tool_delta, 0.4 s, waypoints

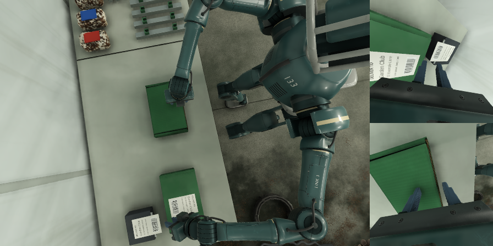R -25 901 231, -3 100 0, 99 3 17, 54. L -52 860 -267, -59 80 -12, -74 -60 -30, 24. Base. Camera 1822, 0 99 14, 100 0 0

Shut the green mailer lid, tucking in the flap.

R500499514487500500500 L514514534502503514500 B500500500
